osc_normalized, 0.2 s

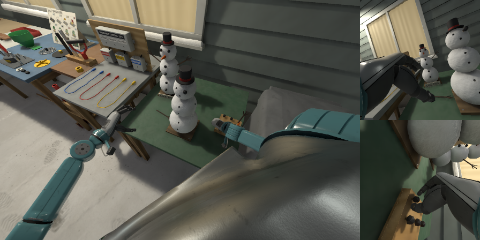R 331 -484 53, 11 -56 -82, 98 18 1, 16, tips 15 25 124, 15 69 126, 6 43 74. L 521 -37 238, 15 -74 -65, -67 40 -62, 85, tips 15 3 125, 21 -97 126, 4 -96 125. Base. Head -33 54. Camera 113 -40 702, 49 -32 -81, -55 -84 0

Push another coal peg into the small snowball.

[-0.004, -0.002, -0.009, 0.000, 0.000, 0.000, 0.68, 0.000, 0.000, 0.000, 0.000, 0.000, 0.000, 0.000, 0.000, 0.000, 0.000, 0.000, 0.000, 0.000, 0.000, 0.000, -0.78, 0.000, 0.000, 0.000, 0.000, 0.000, 0.000, 0.000, 0.000, 0.000, 0.000, 0.000, 0.000, 0.000, 0.000]
